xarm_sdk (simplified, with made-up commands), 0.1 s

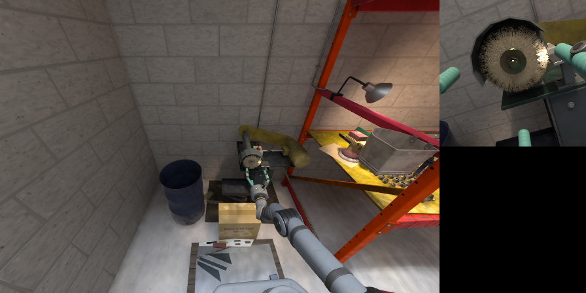R 757 -129 926, 100 -9 1, -9 -92 39, 128. Base. Camera 28 163 1677, 82 -6 -57, -7 -100 0
arm.set_servo_cartesian([756.9, -129.4, 926.4, 89.1, -66.9, 85.5])
arm.set_gripper_position(847)
base.move(0.0, 0.0, 0.0)

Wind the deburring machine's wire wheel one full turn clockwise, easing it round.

finish()
